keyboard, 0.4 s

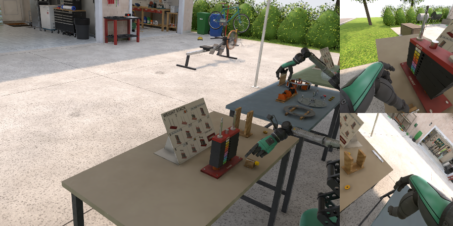R 840 544 2151, -1 100 1, -91 -1 41, 50, tips 15 14 124, 24 79 125, 6 80 126, -10 40 66, -22 39 60. L 479 782 1466, -44 82 38, 66 1 75, 72, tips 15 12 123, 15 -106 123, 6 -44 74, -10 -41 66, -21 -39 60. Base. Camera 907, 2 37 93, 100 -5 0

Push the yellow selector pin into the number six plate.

R> x1 L> x1 B -31 -55 0.0
